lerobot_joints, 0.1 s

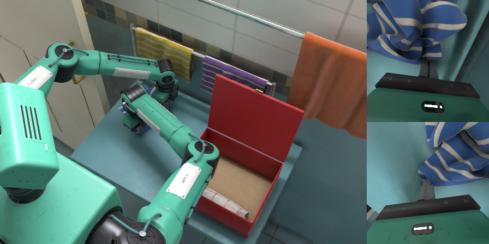R joints 63 -5 -90 65 -115 80 -8, 561 144 14, 0 1 -100, 98 -18 0, 0. L joints 79 14 -111 56 94 -64 -49, 715 121 14, 0 0 -100, 100 -2 0, 2. Torso joints 690. Base. Camera -87 -480 1328, 48 31 -82, 53 -85 -1
{"right_j1.pos": 63.4, "right_j2.pos": -4.8, "right_j3.pos": -90.2, "right_j4.pos": 64.6, "right_j5.pos": -115.0, "right_j6.pos": 80.2, "right_j7.pos": -8.4, "right_grip.pos": 0, "left_j1.pos": 78.6, "left_j2.pos": 14.5, "left_j3.pos": -111.2, "left_j4.pos": 56.0, "left_j5.pos": 94.1, "left_j6.pos": -63.7, "left_j7.pos": -48.6, "left_grip.pos": 2, "t1.pos": 689.8, "forward.pos": 0.0, "left.pos": 0.0, "turn_left.pos": 0.0}

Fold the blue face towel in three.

{"right_j1.pos": 63.2, "right_j2.pos": -4.8, "right_j3.pos": -90.3, "right_j4.pos": 64.2, "right_j5.pos": -115.1, "right_j6.pos": 80.0, "right_j7.pos": -8.5, "right_grip.pos": 0, "left_j1.pos": 78.4, "left_j2.pos": 14.3, "left_j3.pos": -111.3, "left_j4.pos": 55.6, "left_j5.pos": 94.2, "left_j6.pos": -63.9, "left_j7.pos": -48.9, "left_grip.pos": 0, "t1.pos": 689.4, "forward.pos": 0.0, "left.pos": 0.0, "turn_left.pos": 0.0}
